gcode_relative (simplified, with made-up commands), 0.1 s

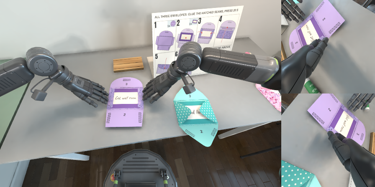R 420 -114 32, -1 -32 -95, 2 95 -32, 27, tips 56 103 75, 27 144 97, 4 147 109, -18 145 97, -40 123 85. L 399 257 33, -2 32 -95, -5 95 32, 26, tips 55 -104 74, 27 -143 97, 3 -146 109, -18 -145 98, -40 -123 85. Base. Head 0 49. Camera 148 1 493, 53 0 -85, 0 -100 0

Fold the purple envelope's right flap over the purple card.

T1 G91 G1 X0.0 Y-7.2 Z16.9 A0.0 B0.0 C0.0 S25.8
T1 M100 (middle) 0.9 3.9 -4.8
T2 G91 G1 X-0.5 Y7.4 Z16.6 A0.0 B0.0 C0.0 S25.7
T2 M100 (middle) -0.3 -4.6 -4.9
